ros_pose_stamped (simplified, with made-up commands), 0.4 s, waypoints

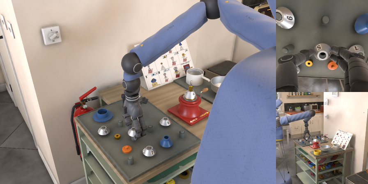R 629 175 56, 0 0 -100, -98 -19 0, 53, tips 0 -38 177, 15 37 178, -15 37 178. Base. Camera -289 521 849, 80 -33 -51, -39 -92 -3
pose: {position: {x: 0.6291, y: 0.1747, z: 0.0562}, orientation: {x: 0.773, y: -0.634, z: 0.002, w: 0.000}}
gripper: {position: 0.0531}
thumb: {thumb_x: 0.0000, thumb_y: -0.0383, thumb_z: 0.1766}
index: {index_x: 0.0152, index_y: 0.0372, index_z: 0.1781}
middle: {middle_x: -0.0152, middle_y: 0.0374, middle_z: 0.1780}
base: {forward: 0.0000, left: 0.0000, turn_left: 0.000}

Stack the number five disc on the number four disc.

pose: {position: {x: 0.6566, y: 0.0436, z: 0.1451}, orientation: {x: 0.776, y: -0.631, z: -0.002, w: 0.001}}
gripper: {position: 0.0386}
thumb: {thumb_x: 0.0000, thumb_y: -0.0330, thumb_z: 0.1757}
index: {index_x: 0.0152, index_y: 0.0325, index_z: 0.1772}
middle: {middle_x: -0.0152, middle_y: 0.0333, middle_z: 0.1773}
